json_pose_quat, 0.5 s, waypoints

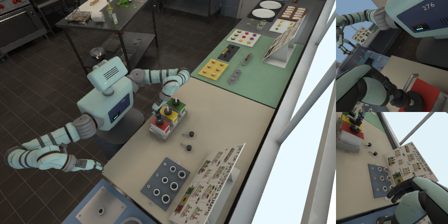R 340 -376 252, 0 0 -100, 82 58 0, 38, tips 13 14 105, 20 64 105, 5 64 105. L 377 62 199, 1 0 -100, 34 94 0, 0, tips 11 -45 101, 17 -39 104, 4 -32 99. Base. Camera 828 -443 1019, -38 51 -77, 84 53 -7
{"right": {"position": [0.340, -0.376, 0.252], "rotation": [0.001, -0.460, -0.888, -0.001], "gripper": 0.038, "thumb": [0.013, 0.014, 0.105], "index": [0.020, 0.064, 0.105], "middle": [0.005, 0.064, 0.105]}, "left": {"position": [0.377, 0.062, 0.199], "rotation": [0.002, 0.173, 0.985, 0.002], "gripper": 0.000, "thumb": [0.011, -0.045, 0.101], "index": [0.017, -0.039, 0.104], "middle": [0.004, -0.032, 0.099]}, "base": [0.000, 0.000, 0.000]}

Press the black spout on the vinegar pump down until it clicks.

{"right": {"position": [0.363, -0.338, 0.235], "rotation": [0.002, -0.438, -0.899, -0.001], "gripper": 0.050, "thumb": [0.013, 0.008, 0.105], "index": [0.020, 0.070, 0.105], "middle": [0.005, 0.071, 0.105]}, "left": {"position": [0.382, 0.077, 0.232], "rotation": [0.002, 0.134, 0.991, 0.003], "thumb": [0.011, -0.038, 0.102], "index": [0.020, -0.040, 0.104], "middle": [0.003, -0.039, 0.105]}}
